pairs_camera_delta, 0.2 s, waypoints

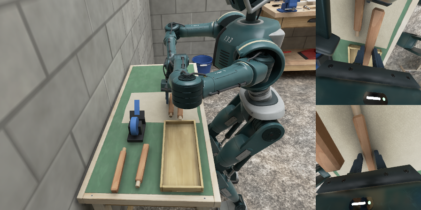R 73 -19 1132, 1 82 57, -100 -4 8, 34. L 104 -7 990, 6 83 56, 99 1 -12, 23. Base. Camera 1467, -7 -82 -57

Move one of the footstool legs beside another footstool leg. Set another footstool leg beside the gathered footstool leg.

R: position x=+0 y=+0 z=+0 rotation rx=+0.0 ry=-0.1 rz=+0.0 grip=-4 | L: position x=+0 y=+0 z=+0 grip=-23 | base forward=+0 left=+0 turn_left=+0.0
